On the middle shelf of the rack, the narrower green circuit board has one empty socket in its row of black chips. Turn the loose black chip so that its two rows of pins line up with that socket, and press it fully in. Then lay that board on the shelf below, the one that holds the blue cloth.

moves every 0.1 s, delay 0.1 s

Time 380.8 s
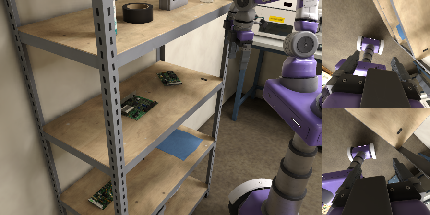C533 R585625578500600500482500598094e652534576 L575615507500600500482500598094e632537464

hold
R500502500 L500502500
R500506500e500506500 L500506500e500506500
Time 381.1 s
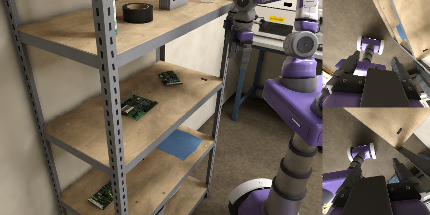C533 R585625578500600500482500598094e652534576 L575615507500600500482500598094e632537464

R500511500e501512500 L500511500e500512500
R500516500e501518500 L500516500e500518500
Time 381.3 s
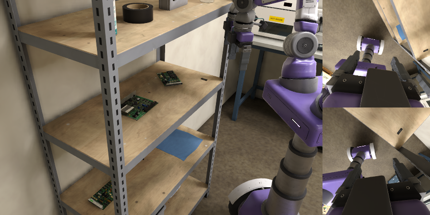C533 R585627578500600500482500598094e652535576 L575617507500600500482500598094e632537464

R500520500e500520500 L500520500e500520500
R500525500e498521500 L500525500e499522500
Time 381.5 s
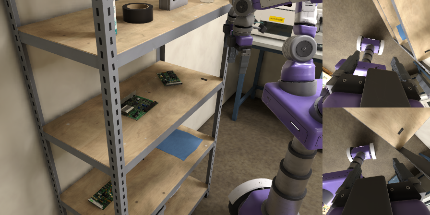C533 R585631578500600500482500598094e652539576 L575621507500600500482500598094e632541464

R500526500e497521500 L500526500e499522501
R500524500e499521500 L500524500e500521501
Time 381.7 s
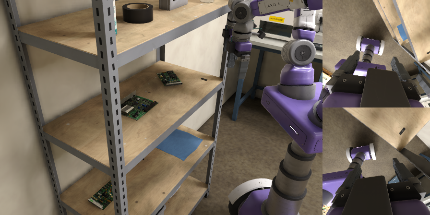C533 R585637578500600500482500598094e652543576 L575626507500600500482500598094e632546464

R500521500e500521500 L500521500e500521500
R500520500e500521500 L500520500e500521500
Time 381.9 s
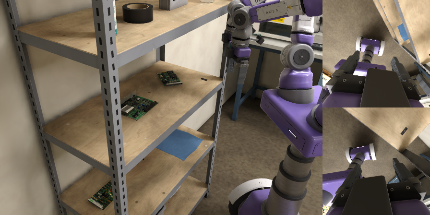C533 R585642578500600500482500598094e652548576 L575631507500600500482500598094e632550464

R500521500e500521500 L500521500e500521500
R500522500e500521500 L500522500e500521500
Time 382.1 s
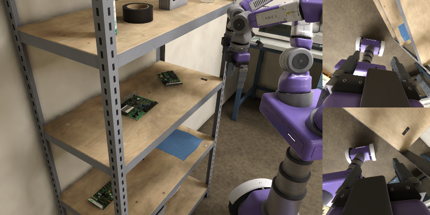C533 R585646578500600500482500598094e652552576 L575636507500600500482500598094e632555464

R500520500e501521500 L500520500e500521500
R500520500e501521500 L500520500e500521500
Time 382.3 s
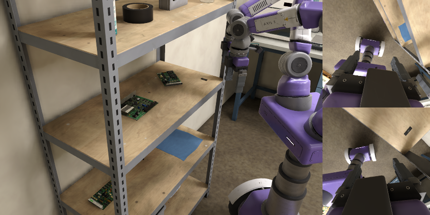C533 R585651578500600500482500598094e651557576 L575641507500600500482500598094e632559464

R500521500e500521500 L500521500e500521500
R500521500e500521500 L500521500e500521500
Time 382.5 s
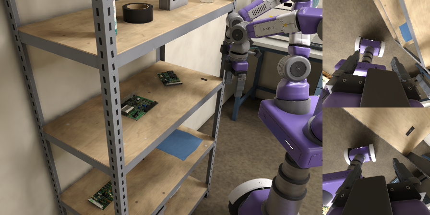C533 R585655578500600500482500598094e652562576 L575645507500600500482500598094e632564464

R500520500e500521500 L500520500e500521500
R500521500e500521500 L500521500e500521500
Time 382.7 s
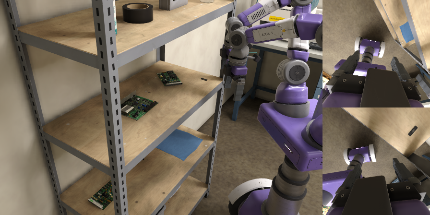C533 R585660578500600500482500598094e652566576 L575649507500600500482500598094e632568464

R500521500e500521500 L500521500e500521500
R500520500e500521500 L500520500e500521500
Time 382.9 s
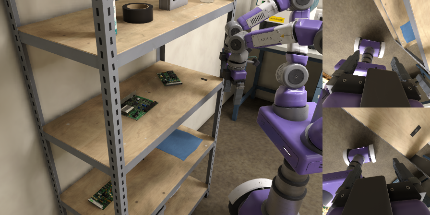C533 R585664578500600500482500598094e652571576 L575654507500600500482500598094e632573464

R500520500e500521500 L500520500e500521500
R500520500e501521500 L500520500e500521500
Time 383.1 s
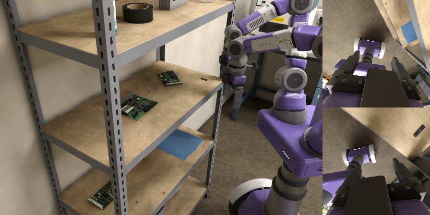C533 R585669578500600500482500598094e652575576 L575658507500600500482500598094e632578464

R500517500e502521500 L500517500e501521499
R500511500e503518500 L500512500e501517499
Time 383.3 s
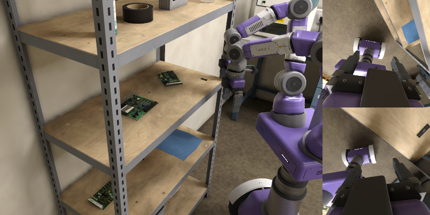C533 R585673578500600500482500598094e652580576 L575663507500600500482500598094e632582464

R500506500e502510500 L500506500e501509500
R500502500
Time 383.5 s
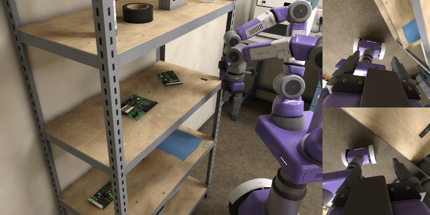C533 R585675578500600500482500598094e652584576 L575665507500600500482500598094e632586464

hold
hold
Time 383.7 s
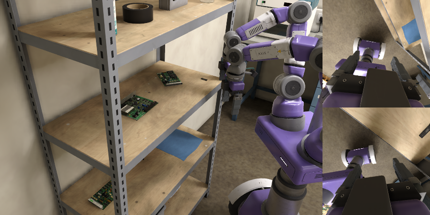C533 R585675578500600500482500598094e653584576 L575665507500600500482500598094e632587464

hold
hold
R499501502501503501500 L502500496
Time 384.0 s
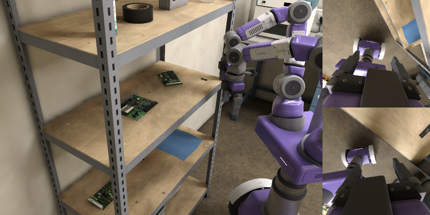C533 R585675578500600500482500598094e653584576 L575665507500600500482500598094e632587464

R497501504502507501496 L503500492
R495501507503512502500 L504500485
